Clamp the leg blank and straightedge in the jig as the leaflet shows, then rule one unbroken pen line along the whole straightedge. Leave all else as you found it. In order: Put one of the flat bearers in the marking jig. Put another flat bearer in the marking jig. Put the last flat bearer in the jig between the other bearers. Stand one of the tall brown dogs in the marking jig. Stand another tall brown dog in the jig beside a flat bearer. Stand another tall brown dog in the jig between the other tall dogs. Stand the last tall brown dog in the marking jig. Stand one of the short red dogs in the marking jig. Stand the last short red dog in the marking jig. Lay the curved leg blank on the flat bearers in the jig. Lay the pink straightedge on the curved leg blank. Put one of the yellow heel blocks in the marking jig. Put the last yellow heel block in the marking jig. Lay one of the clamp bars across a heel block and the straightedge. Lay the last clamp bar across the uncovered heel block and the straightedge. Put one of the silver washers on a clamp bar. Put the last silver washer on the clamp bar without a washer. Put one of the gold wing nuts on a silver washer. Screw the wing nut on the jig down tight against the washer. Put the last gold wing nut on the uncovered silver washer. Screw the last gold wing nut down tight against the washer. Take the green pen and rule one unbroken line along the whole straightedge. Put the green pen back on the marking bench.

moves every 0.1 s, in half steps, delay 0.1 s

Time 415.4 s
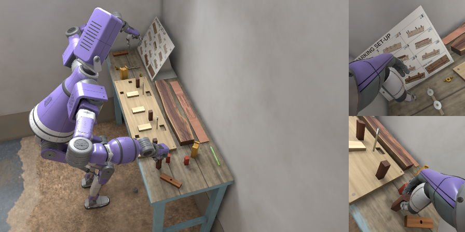C546 R504809475500600500574499568017t515530624i523561625m506562625r490541559e425737425 L449781694500600500406500466054t515488624i524419625m506419625r490460566e358756666

R499462503e487504498
R498436508500496500500r500501498
R493418516500494500500
R488404531500488500500
R483404548500482500500
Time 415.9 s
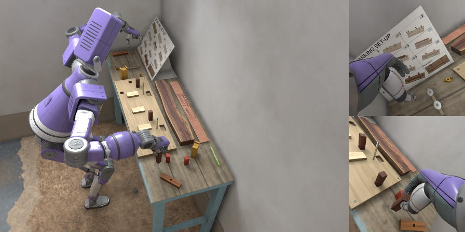C546 R503792479501600500571499571017t515530624i523561625m506562625r490542556e422737425 L449781694500600500406500466054t515488624i524419625m506419625r490460566e358756666

R476418571500476500500
R470438589500470500500
R466462601500466500500
R463478607501462502500
R461492608501462502500
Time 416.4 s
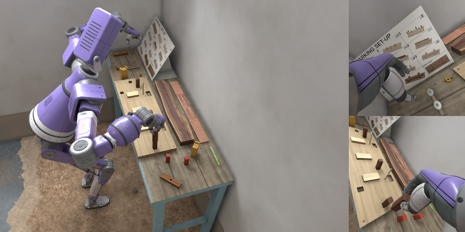C546 R495777501501600500549500587017t515530624i523561625m506562625r490542556e434739426 L449781694500600500406500466054t515488624i524419625m506419625r490460566e358756666

R461498608501462502500
R460502611500462500500
R461502613500462500500
R462500610500462500500e616536563 L500500500
R462498610503462501500
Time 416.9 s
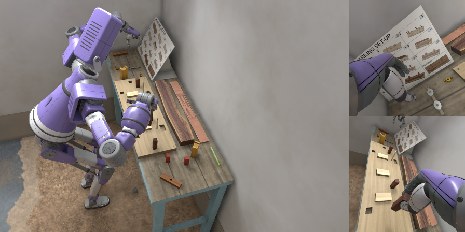C546 R485777530500600500517500599017t515530624i523561625m506562625r490542556e463749438 L449781694499600500406500466054t515488624i524419625m506419625r490460566e358756666

R463498607503464501500
R460502611501466502500
R460502611500470500500
R460500611500476500500e577506622
R460498611502480499500
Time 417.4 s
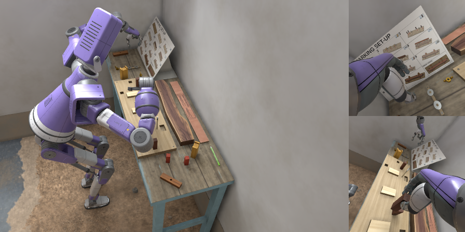C546 R476777558500600500489500599017t515530624i523561625m506562625r490542556e487754465 L449781694499600500406500466054t515488624i524419625m506419625r490460566e358756666

R460498611502482499500
R461500608502486499500
R463500607503488501500
R461500608503490501500e516490617
R461500608500492500500
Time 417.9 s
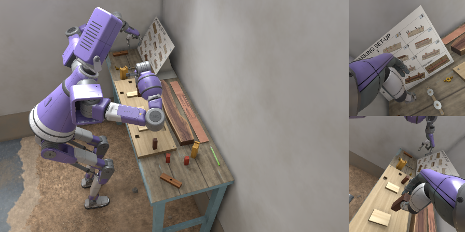C546 R466777587500600500476500597017t515530624i523561625m506562625r490542556e497753497 L449781694499600500406500466054t515488624i524419625m506419625r490460566e358756666

R461500608500494500500
R461500608503494501500
R460502611503494501500
R462506610502494499500
R462512610502494499500
